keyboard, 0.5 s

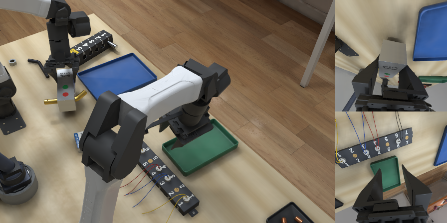R 32 753 627, -13 95 28, -56 -31 77, 54. L -293 816 912, 7 92 -39, 98 1 19, 50. Camera 881, 3 72 69, 100 -4 0

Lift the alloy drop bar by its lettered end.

R> a81 r9 w77 i12 q5 j3 x16 L> d24 r38 i4 l4 x11
